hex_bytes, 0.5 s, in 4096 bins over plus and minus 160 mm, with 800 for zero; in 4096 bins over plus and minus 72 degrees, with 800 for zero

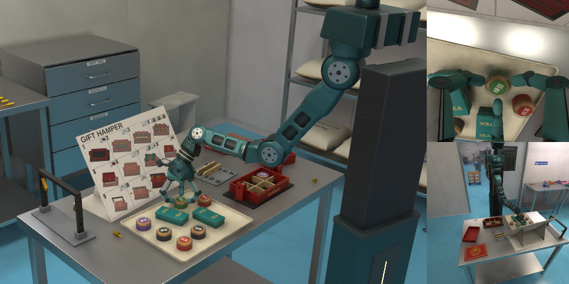R -79 909 1581, 0 100 0, 87 0 50, 49, tips 0 -33 138, 29 17 138, -29 17 138. Base. Camera 936, 2 40 92, 100 -4 0

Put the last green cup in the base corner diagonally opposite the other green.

8057FF80C800800800CD18008937EE77E7B27F18827B27F1800800800
